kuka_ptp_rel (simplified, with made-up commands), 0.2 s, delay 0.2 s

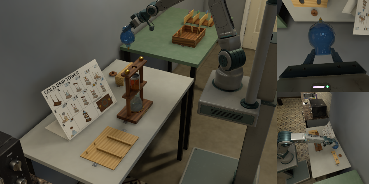R joints 39 27 35 101 -18 8 0, 714 -98 393, 76 4 -65, -4 100 0, 53. Torso joints 596. Base. Camera -68 1550 1167, 33 -76 -56, -92 -39 -1

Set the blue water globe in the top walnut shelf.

PTP_REL {A1 -14.11, A2 -5.49, A3 -12.14, A4 -0.26, A5 -5.22, A6 4.88, A7 14.10}
GRIP(46.7)
